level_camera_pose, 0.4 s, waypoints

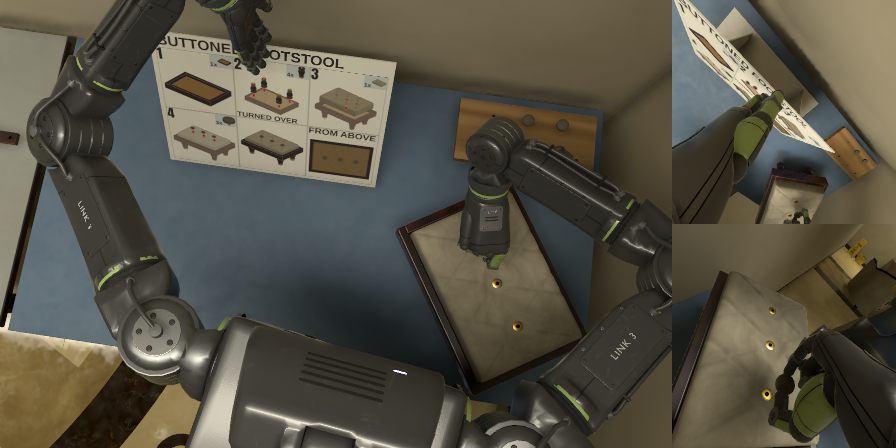R 250 1044 163, 1 100 -1, 6 -1 -100, 10, tips 17 30 106, 18 65 108, 6 45 63, -10 43 56, -22 42 51. L -48 846 439, 88 46 -15, 44 -89 -13, 30, tips 55 -104 75, 27 -144 97, 4 -154 102, -18 -145 98, -40 -123 85. Base. Camera 1236, 0 98 18, 100 0 0
R562761291501600499506499400010t500500500i500500500m500500500r500500500l500500500 L488711360588546485544411487030t500500500i500500500m500500500r500500500l500500500 B500500500

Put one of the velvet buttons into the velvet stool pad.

R563761290501600498511498401000t500505498i501495498m500500501
